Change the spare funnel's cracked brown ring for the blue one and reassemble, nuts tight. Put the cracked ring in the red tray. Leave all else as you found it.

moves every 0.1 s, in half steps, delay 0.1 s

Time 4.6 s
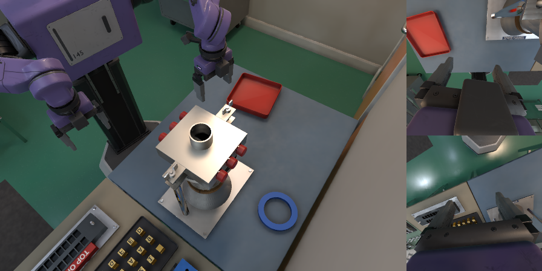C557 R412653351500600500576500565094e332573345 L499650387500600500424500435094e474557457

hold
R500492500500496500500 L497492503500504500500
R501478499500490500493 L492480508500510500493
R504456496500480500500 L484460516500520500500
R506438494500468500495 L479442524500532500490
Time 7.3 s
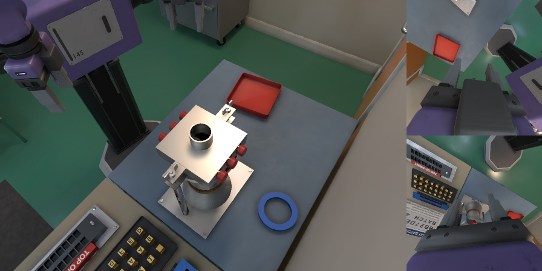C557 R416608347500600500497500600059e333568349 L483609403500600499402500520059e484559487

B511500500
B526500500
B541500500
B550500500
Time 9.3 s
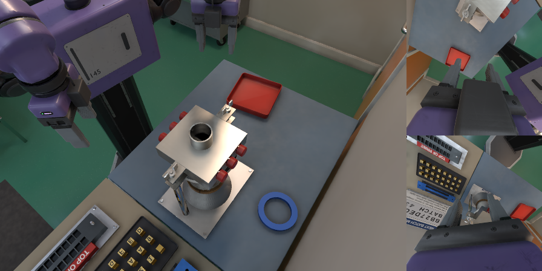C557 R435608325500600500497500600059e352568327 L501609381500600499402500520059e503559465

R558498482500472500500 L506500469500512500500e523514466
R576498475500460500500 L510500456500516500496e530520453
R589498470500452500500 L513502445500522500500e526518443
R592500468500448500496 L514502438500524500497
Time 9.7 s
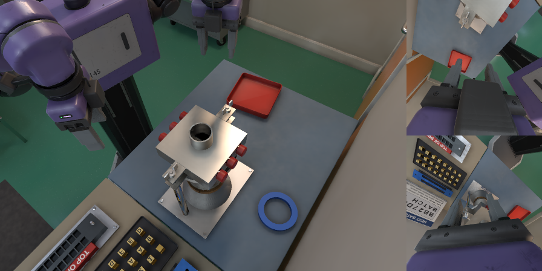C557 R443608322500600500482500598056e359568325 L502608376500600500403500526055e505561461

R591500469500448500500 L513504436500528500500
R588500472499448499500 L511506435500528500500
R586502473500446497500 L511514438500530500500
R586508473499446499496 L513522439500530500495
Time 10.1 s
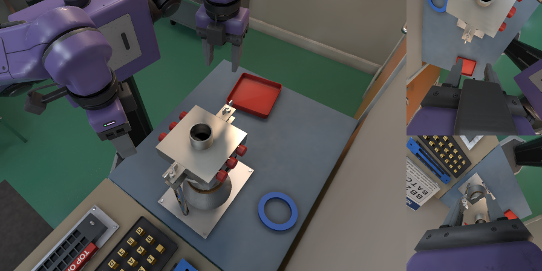C557 R457608317499600500455499589052e374569324 L504609366500600500408500539052e507563451

R586522476499446499500e591540494 L514532443500530500500
R582536477499448499500 L514540449500528500500
R565556483500450500500 L511546460500526500500
R545568486500456500500 L509550472499522501500
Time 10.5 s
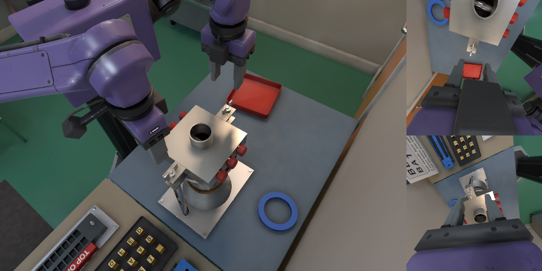C557 R470611313500600500432500573048e388574323 L506614358500600501415500553047e508566442

R525564492499468499500 L503546483
R511552497499482499497 L501540493e518522496
R503534500499492499497 L499528499499504499500
R500522500 L499520501
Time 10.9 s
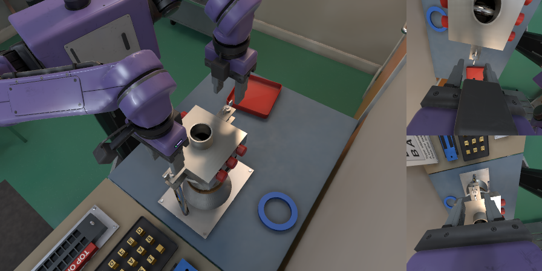C557 R475621312500600500421500561045e393581321 L507621355499600500420499560047e511569439

R500512500
L500506500500500500500
hold
L500500500
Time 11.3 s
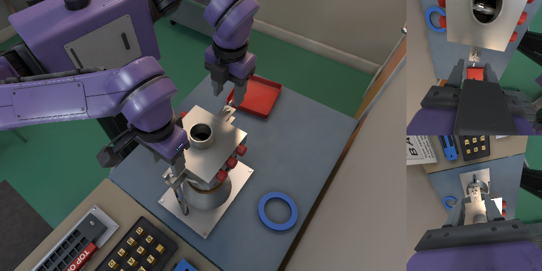C557 R475623312500600500420500560045e392582320 L507623355500600500420500561047e512570439

hold
hold
R497516500500500500481 L497516500500500500479
R496534501 L497534500
R497546500e490524482 L497546500
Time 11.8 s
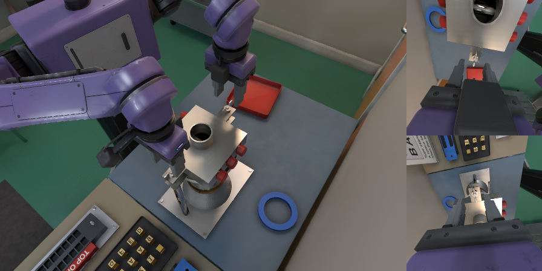C557 R475623312500600500420500560030e392582320 L507623355500600500420500560030e512571439

R497546500 L499546499
R500534500 L500536500
R500522500 L500524500
hold
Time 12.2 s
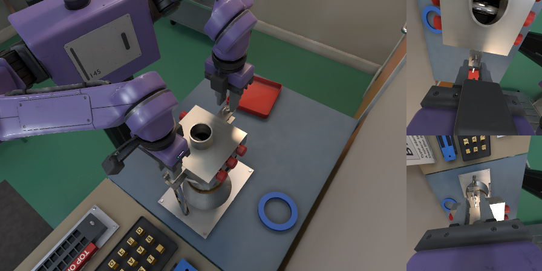C557 R474629312500600500420500560026e391585317 L507629355500600500420500560026e514572438

R499506501
hold
R500502500500500500474 L500500500500500500474
R500500500
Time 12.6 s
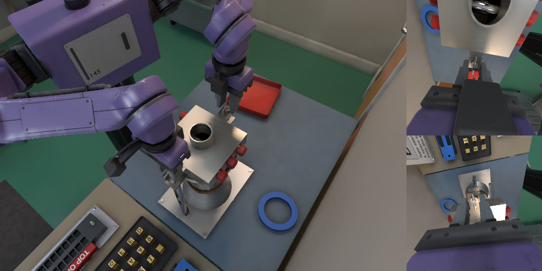C557 R474632312500600500420500560026e391586317 L507632355500600500420500560026e514573438

hold
L501500501
R500498500500496500500 L501500501500494500500
R500498500500472500500 L501500501500472500500
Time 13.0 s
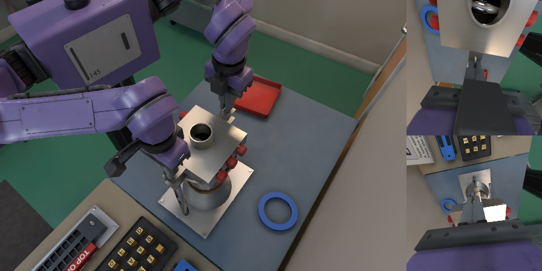C557 R474632312500600500420500560004e391586317 L507632355500600500420500560004e514573438

R500498500500444500500 L501500501500444500500e487486501
R500498500500420500500 L501500501500420500500
R500498500500410500500 L500500500500408500500
R500498500500406500500e504534487 L500500500500406500500
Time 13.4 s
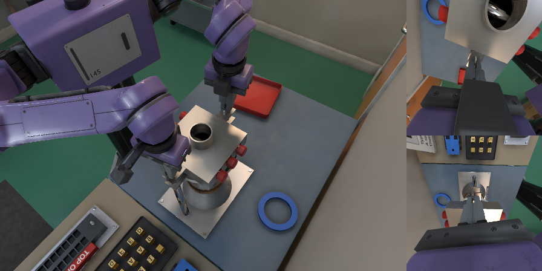C557 R474632312500600500409500542004e391588316 L507632355500600500410500543004e512571439

R500498500500410500500 L500500500500410500500
R500498500501434499500 L501500501500434500500
R500498500501462499500
hold
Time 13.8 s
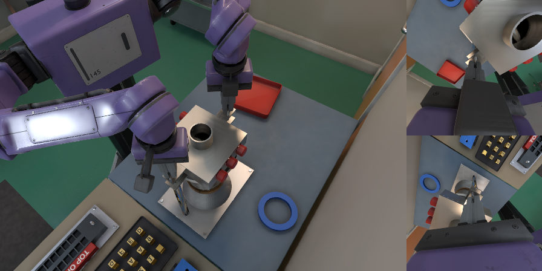C557 R474632312500600500400500494004e392592315 L507632355499600500400499494004e508566438

R500498500500494500500
hold
hold
R500498500500500500540 L500500500501500499540
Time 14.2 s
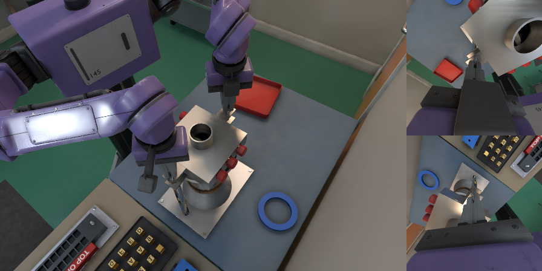C557 R474632312500600500401500489004e392593314 L507632355499600500401499490004e507566438

R500498500500500500540 L500500500501500499540
R499500501500500500523 L500500500500500500532
hold
R497500503 L503500500
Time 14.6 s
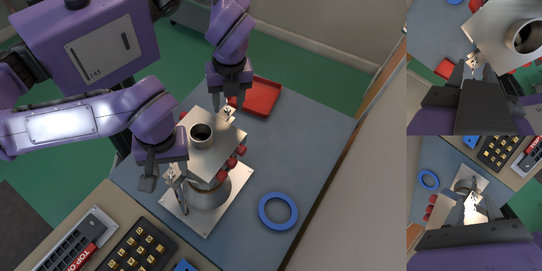C557 R474631312500600500401500489048e392593314 L507632355500600500401500490048e507565438

R483500508 L516500493e508510494
R467500518 L531500483e510514484
R465500532 L533500468e506518469
R472500542 L527500459e499518459
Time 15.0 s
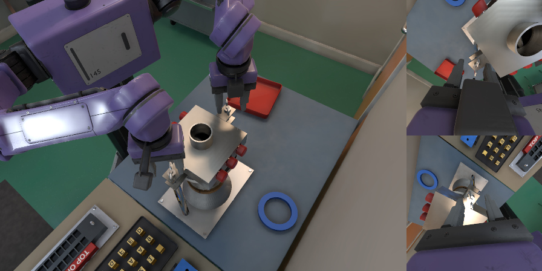C557 R472631313500600500401500490048e390593314 L510632354499600500401499490048e508566437

R477500537 L520500463
R476500521 L524500479
R460500500 L540500503
R448500482 L552498521
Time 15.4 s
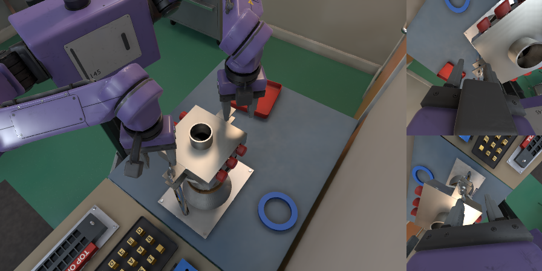C557 R468632318500600500401500489048e386592313 L513632349499600500401499490048e508569432

R455498466 L547498535
R476498453 L524498547
R503500435e507514496 L497500565
R523500421e530518499 L477500579e513484578
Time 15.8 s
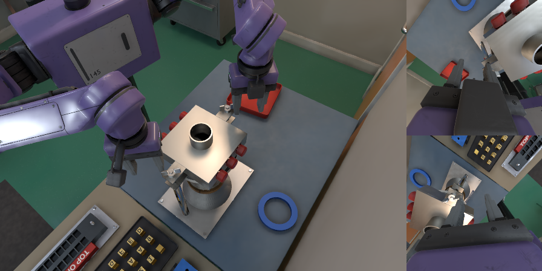C557 R462631313501600500401501489048e379592311 L519631354499600500401499490048e510569436

R530500434 L472500568e508488568
R533500462 L467500541e503490540
R544500496 L455500506e490490504
R554500517 L443500483e483488480
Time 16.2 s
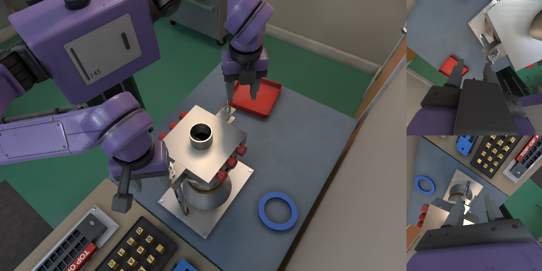C557 R466631305500600500401500489047e384594311 L515632363500600499401500490047e511567446

R545500531 L452500466e482492465
R525500542 L475500455e486500455
R497500565 L503498435e487510436
R477500579 L521498422e489520424
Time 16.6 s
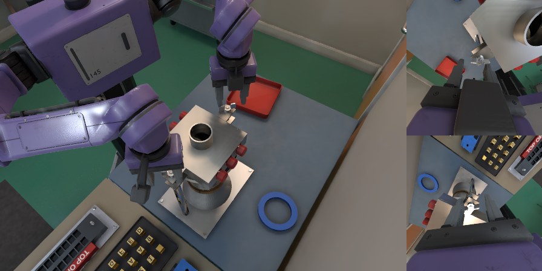C557 R472631309500600500401500490047e390594313 L509632358500600500401500490048e509566442

R469500568 L528498432e493520436
R466500540 L533500459e499518462
R456500507 L544500493e511512494
R446498486 L555500518e518510518
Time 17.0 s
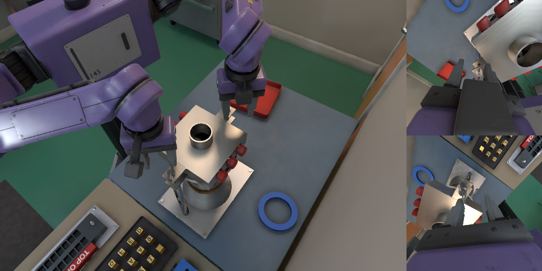C557 R468631318500600499401500490048e386592313 L513631349499600501401499490048e508569432

R455498469 L547500535e520504534
R475498455 L524500547e517496545
R503500435 L496500564e513488564
R523500421 L477500579e510484578
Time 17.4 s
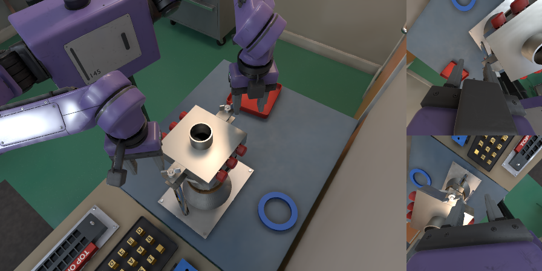C557 R462631314501600500401501489048e379593311 L519631354499600500401499490048e510570436

R528500432 L472500568
R533500462 L467498541
R542498494 L455498508
R554500517 L443500483
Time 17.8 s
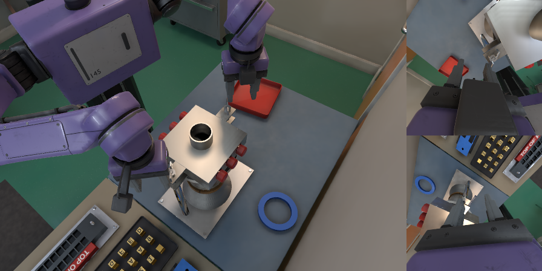C557 R466631305500600500401500489047e384594311 L515631363500600499401500490047e511567446

R545500531 L452500466
R525500545 L475500455
R497500565 L504500436
R477498579e473490496 L521500422e492522424
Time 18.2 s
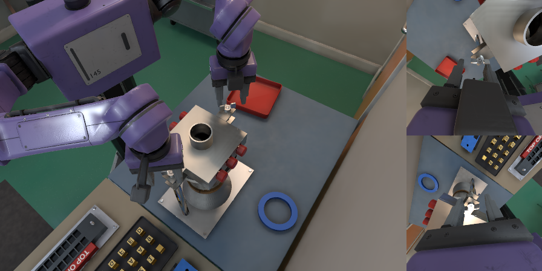C557 R472631309500600500401500490048e390593314 L509631358500600500401500490048e508566442

R469500568 L528500432e497524435
R466500540 L531500458
R455500506 L544500493
R445498484 L555498518
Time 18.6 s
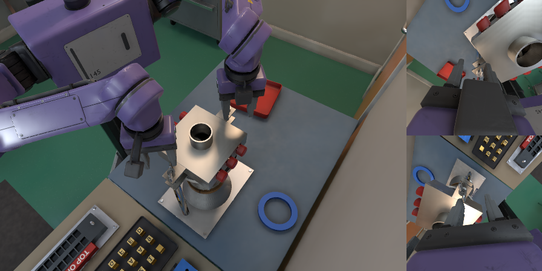C557 R468631318500600499401500490048e386592313 L513631349499600501401499490048e507569432

R453498467 L547498535
R475498455 L524498547
R503500435 L497500565
R523500421e530516501 L477500579e511486579
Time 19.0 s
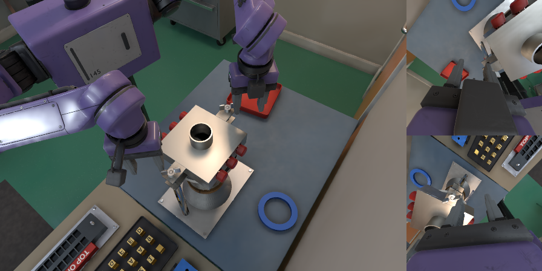C557 R462631314501600500401501489048e379592311 L519631353499600500401499490048e510569436

R528500432 L472500568e508488568
R533500462 L466500542
R544500496 L456498507
R554500517 L443500483
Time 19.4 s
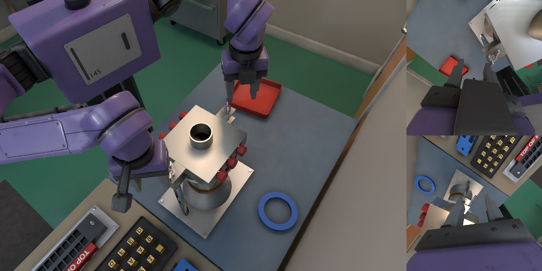C557 R466631305500600500401500489047e384594311 L515631363500600499401500490047e511567446

R545500531 L453500465
R524500544 L475500455
R497500565 L504500436
R477500579e475490494 L521500422e492522424
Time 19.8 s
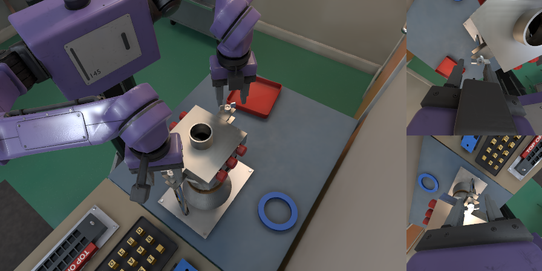C557 R472631309500600500401500490048e390593314 L509631358500600500401500490048e508565442

R469500568 L528500432e496524436
R465500538 L531500458e501520462
R455498506 L544500493e511514494
R446498486 L554498520e520510517
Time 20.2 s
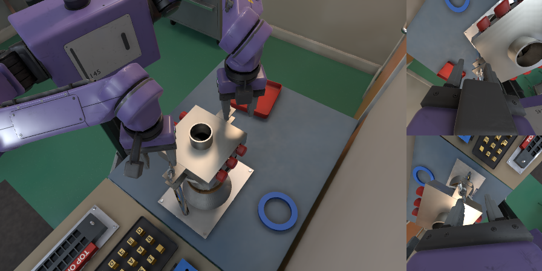C557 R468631318500600499401500490048e386592313 L513631349499600501401499490048e507569432

R455498469 L545498537
R475498455 L524498547
R503500435 L496500564
R523500421 L479500578
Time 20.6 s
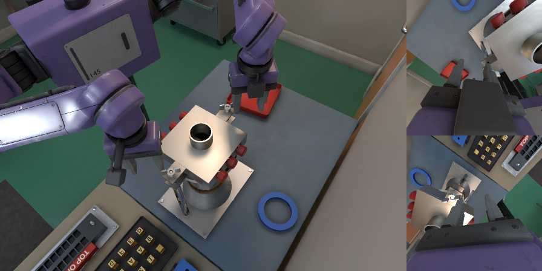C557 R462631315501600500401501489048e379592311 L519631353499600500401499490048e510569436

R530500434 L472500568
R534500460 L467500541
R544500493e548506511 L455500508
R552500516 L445500482
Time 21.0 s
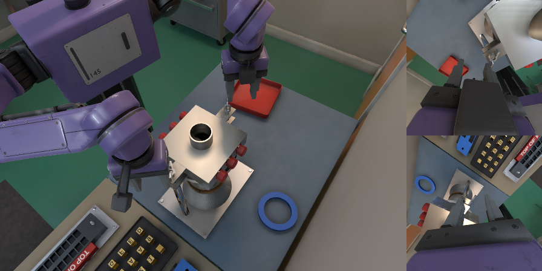C557 R466631305500600500401500489047e384593311 L515631363500600499401500490047e511567446

R545500531 L453500465e486496466
R524500544 L475500458e489502458
R494500554 L506500449e494512449
R477498557 L521498448e496516448
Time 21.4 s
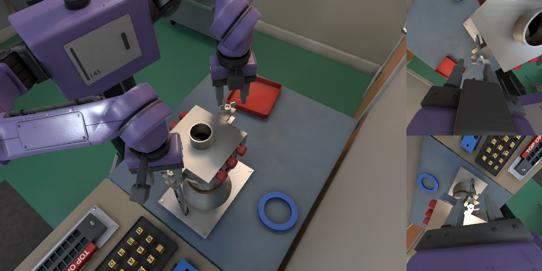C557 R472631309500600500401500490047e390593314 L509631358500600500401500490048e509566442

R496500533 L503498469e496508470
R521500501 L476500499e496496499
R533500487 L467500513
L477500514
